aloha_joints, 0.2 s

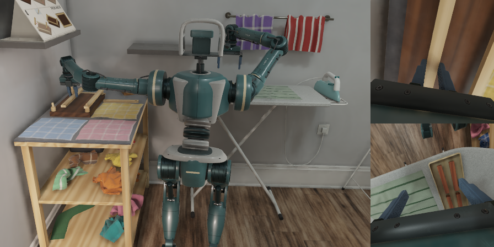R joints 144 34 -111 97 -47 97 -123, 389 -150 251, 0 0 -100, 0 100 0, 110. L joints 71 107 -65 64 -81 88 -36, 234 748 72, 21 3 -98, 10 -100 -1, 25. Torso joints 243. Base. Camera -1487 -74 660, 92 8 -39, 10 -99 3
[1.241, 1.875, -1.139, 1.124, -1.411, 1.537, -0.622, 0.23, 2.505, 0.601, -1.945, 1.690, -0.812, 1.697, -2.152, 1.00, 0.243, 0.000, 0.000, 0.000]

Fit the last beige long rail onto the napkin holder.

[1.226, 1.849, -1.064, 1.065, -1.444, 1.591, -0.647, 0.10, 2.505, 0.602, -1.945, 1.690, -0.812, 1.697, -2.152, 1.00, 0.243, 0.000, 0.000, 0.000]
